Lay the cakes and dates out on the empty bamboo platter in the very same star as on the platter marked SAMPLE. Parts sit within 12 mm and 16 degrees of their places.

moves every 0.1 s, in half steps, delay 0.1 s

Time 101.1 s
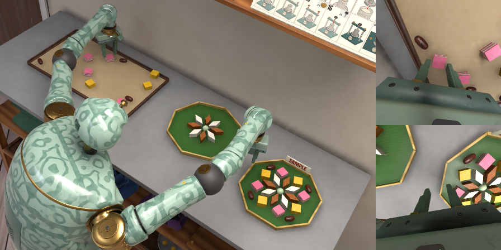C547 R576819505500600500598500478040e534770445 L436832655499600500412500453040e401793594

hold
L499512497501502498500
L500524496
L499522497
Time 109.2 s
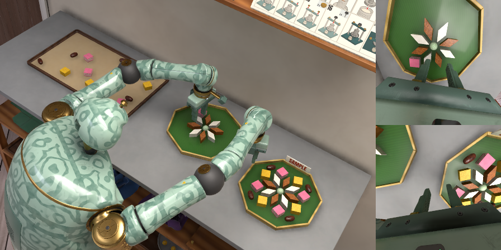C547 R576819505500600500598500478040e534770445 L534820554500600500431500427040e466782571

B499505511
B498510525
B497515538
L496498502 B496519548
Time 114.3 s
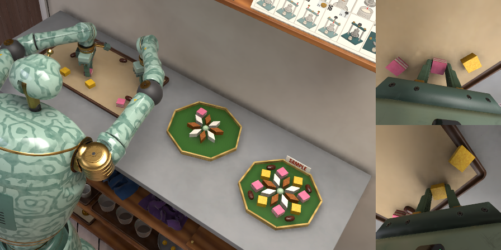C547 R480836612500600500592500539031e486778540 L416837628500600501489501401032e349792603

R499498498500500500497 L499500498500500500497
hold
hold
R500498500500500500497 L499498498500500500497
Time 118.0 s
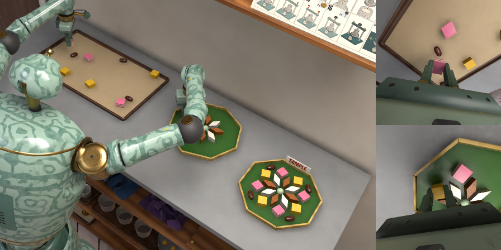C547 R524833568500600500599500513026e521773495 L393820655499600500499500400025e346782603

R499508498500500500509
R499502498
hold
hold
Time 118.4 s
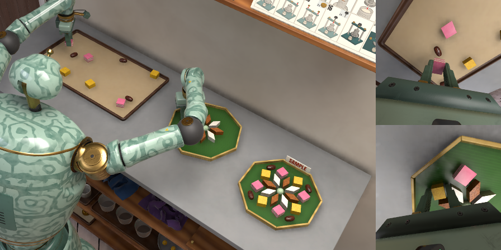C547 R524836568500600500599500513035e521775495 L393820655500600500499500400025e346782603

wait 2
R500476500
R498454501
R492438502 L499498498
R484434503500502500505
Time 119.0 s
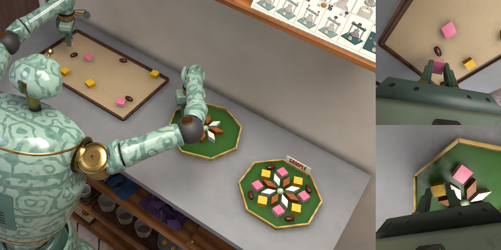C547 R524831568500600500599500513035e520773495 L393820655499600500499500400025e346782603

R455446513
R424464523500504500500
R399482531500506500500
R388492534500506500500
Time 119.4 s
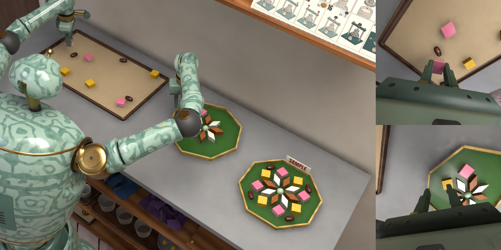C547 R515820571500600500599500511040e518767498 L393820655499600500499500400025e346782603

R383498534500506500500 L499498498
R380498533501508502500e468488558
R380498533501508502500
R381498535501506502500
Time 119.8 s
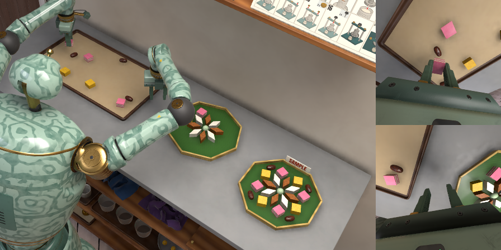C547 R489819578500600500600500505040e512765509 L393820655499600500499500400025e346782603

R381500535501506502500
R384498536500506500500
R383498534500506500500
R383498534501506502500
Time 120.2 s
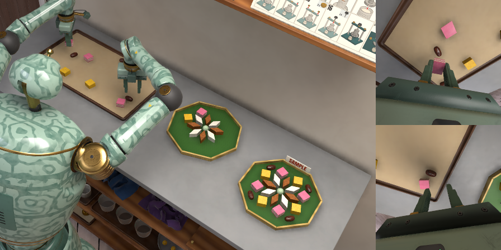C547 R461819587501600499600499500040e497763527 L393820655499600500499500400025e346782603

R403498529501506502500
R430498520
R462500509503502501500
R487500502
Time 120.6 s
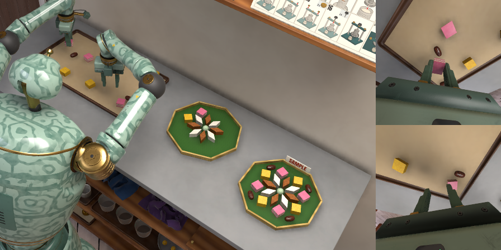C547 R442819592500600499600500497040e487764535 L393820655500600500499500400025e346782603

hold
hold
hold
B500495494
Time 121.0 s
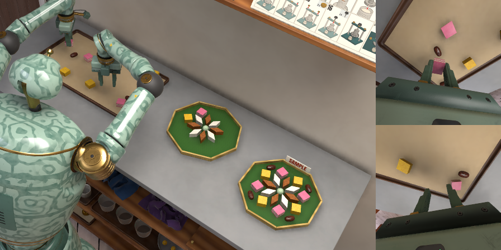C547 R441819592500600500600500496040e487764535 L393820655500600500499500400025e346782603

B500484483
B501473470
B501463458
R504498498 B500455448
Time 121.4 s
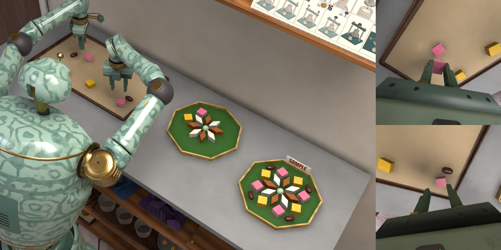C547 R457819584500600500599500490040e496764527 L413820650500600500493500400025e359782602

B499447440
B499440433
B499436428
B499435426
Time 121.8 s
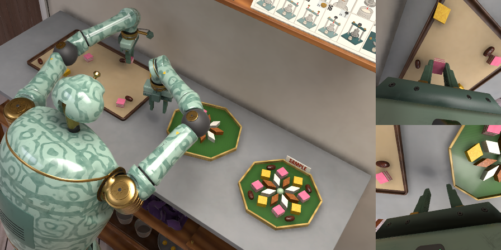C547 R506819550500600500595500468040e533764483 L477821625500600500471500404025e417782587

B499435427
B499436429
B499441433
B500447439
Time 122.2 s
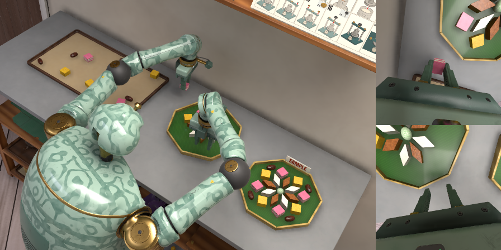C547 R545819508500600500586501449040e557764436 L533820586499600501451500413025e466782563

B500454448
B500463459
B501473470
B501484482
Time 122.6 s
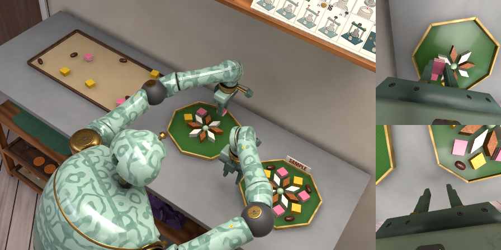C547 R562819480500600501579501439040e565764410 L560820559500600501441500419025e489782546

hold
hold
hold
hold
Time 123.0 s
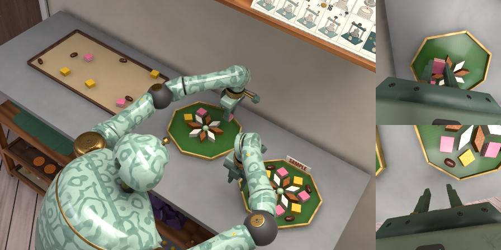C547 R564819476500600500578500437040e567764403 L563820555500600501440500420025e495782541

hold
hold
L497498501
hold
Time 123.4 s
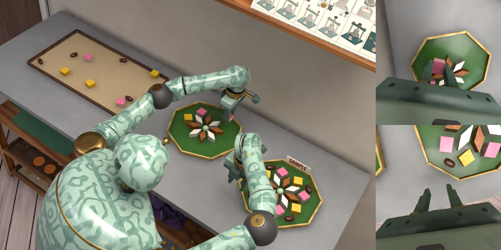C547 R565819476500600500578500437040e567764403 L564820555500600501439500420025e495782541

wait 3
L499498497
hold
L501498498
hold
hold
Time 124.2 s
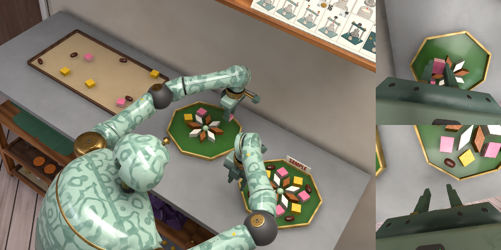C547 R564819476500600500578500437040e567764403 L564820555500600501440500420025e495782541

hold
L497522501
L498548504
L499560502498502499500
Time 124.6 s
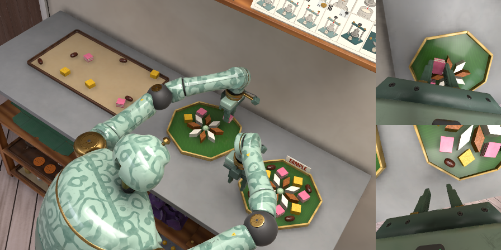C547 R564819476500600500578500437040e567764403 L564824555500600501439500420025e495783542

L500558500
L498544499500500500500
L498528499
L498516499
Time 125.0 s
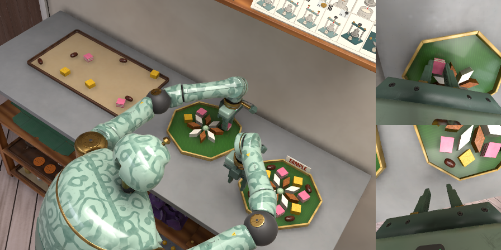C547 R565819476500600500578500437040e567764403 L564836556500600500439500421025e493791543

L498508499500500500509
hold
hold
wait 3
L500478500
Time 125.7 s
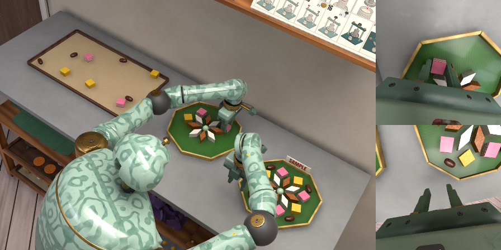C547 R565819476500600500578500437040e567764403 L564837556500600500439500421034e493792543

L498454499
L496438498500496500500
L496434498500490500506
L494446499500472500500
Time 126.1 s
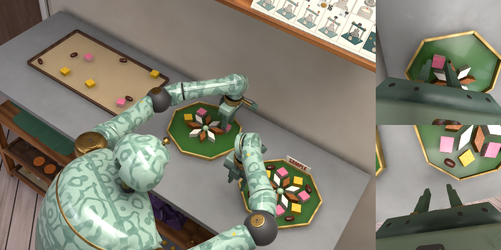C547 R564819476500600500578500437040e567764403 L563827556500600500441500419038e494785542

L489464499500454500500
L485480499500440500500
L483492498501432498500
L483498498501430498500
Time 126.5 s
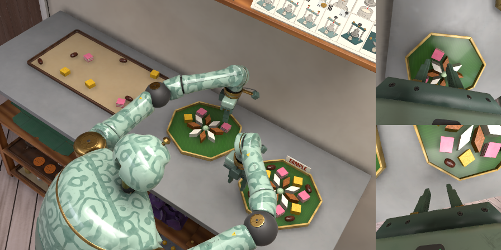C547 R564819476500600500578500437040e567764403 L562820556500600500468500405040e492782543

L483498498500430500500
L486498497500440500500
L490498497500458500500
L494498499500478500500
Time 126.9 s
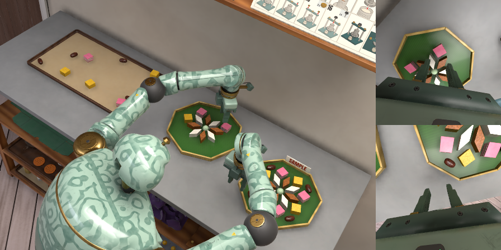C547 R564819476500600500578500437040e567764403 L558820555500600501518501402040e488779546

hold
hold
hold
B499504503
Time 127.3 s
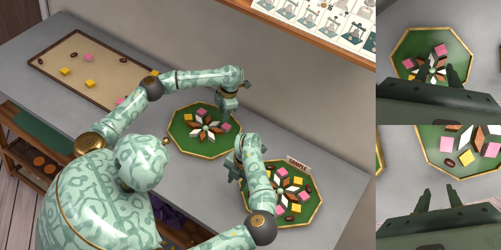C547 R564819476500600500578500437040e567764403 L558820555500600500527500404040e487778547

B498512510
B497521517
B495530523
B494537529
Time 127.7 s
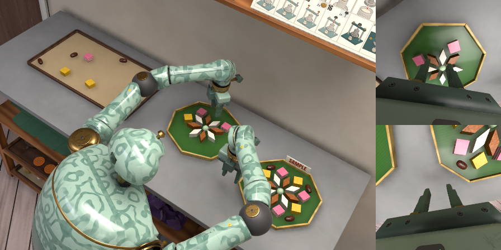C547 R558819486500600500580500440040e564764411 L549820565500600501531501405040e480778552

B493544534
B491550539
B490554543
B490557545
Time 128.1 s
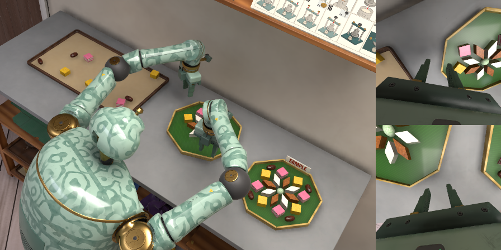C547 R537819515500600500586500449040e552764438 L519821592500600500541500409040e454778571

B489561547
B489561548
B489560548
B489557545
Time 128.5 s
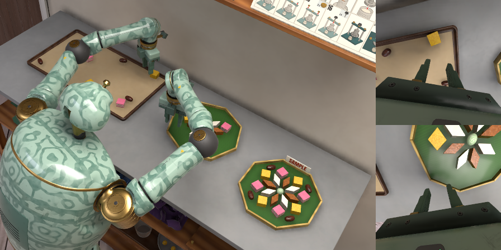C547 R504819548500600500593500462040e530764474 L475821622500600500554500416040e415779592

B490553542
B491549539
B493544534
B494537529
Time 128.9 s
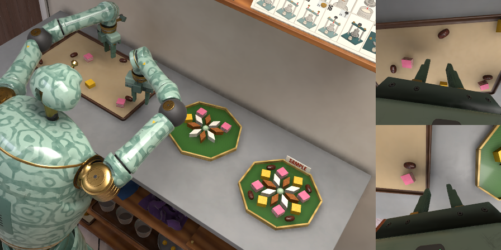C547 R472819573500600500597500474040e506764504 L434821643500600500564500423040e377779606

B495529522
B497520516
B498511509
hold
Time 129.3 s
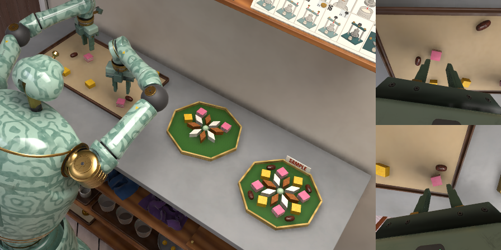C547 R455819584500600500598500480040e492764520 L413820651500600500568500427040e355779611

hold
hold
hold
R499530498 L497532500
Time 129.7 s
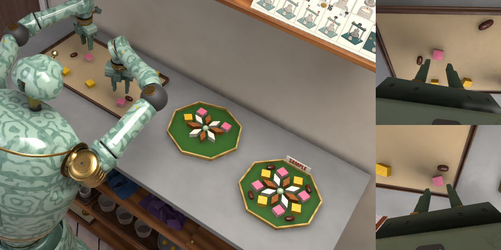C547 R455819584500600500598500480040e490764521 L413820651500600500568500427040e354779612

R500560500 L497560500
R501558502 L498558501
R500538500 L500536500
R500516497 L499516498500498500500
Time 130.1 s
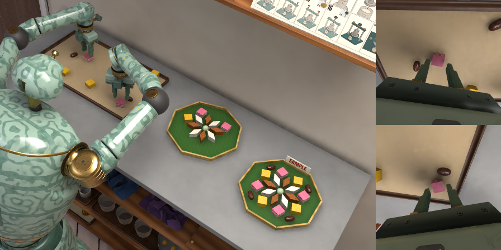C547 R455829585500600500598500480040e492769522 L413831652500600500568500427040e352784613

R499504498
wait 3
L499498498
hold
L497498500
hold
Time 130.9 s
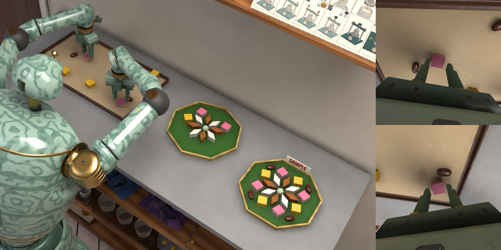C547 R455831585500600500598500480040e492771522 L412832652500600500569500428040e352785613

hold
hold
R499512498 L497512500499500498500
R497524500499498498500 L494524499
